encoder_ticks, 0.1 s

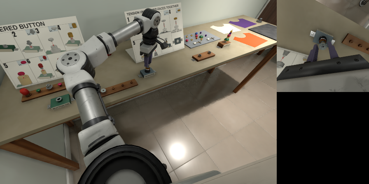R joints -21 100 83 84 81 98 69, 768 -215 944, 0 0 -100, -73 69 0, 33. Torso joints 564. Base. Camera 244 -20 1351, 62 -16 -77, -26 -97 0
1814,3182,2987,3001,2969,3165,2832,33,564,0,0,2048

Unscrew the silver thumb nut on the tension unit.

1817,3164,2968,3000,2987,3183,3142,32,564,0,0,2048
